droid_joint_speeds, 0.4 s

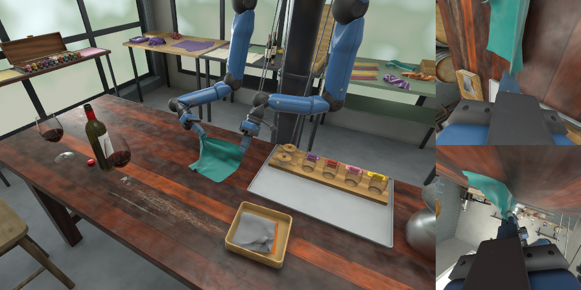R joints 36 1 81 65 -109 43, 407 -215 89, 19 92 -35, -88 0 -47, 2. L joints -47 -11 112 -25 -77 -42, 399 7 87, 57 0 -82, -82 -1 -57, 2. Torso joints 747. Base. Camera 1130 426 724, -64 -49 -59, -60 80 -1

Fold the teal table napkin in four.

[0.09, -0.26, 0.26, -0.22, 0.15, -0.12, 0.95, -0.21, -0.13, -0.13, -0.19, 0.19, 0.34, 0.94, 0.000, 0.000, 0.000, 0.000]
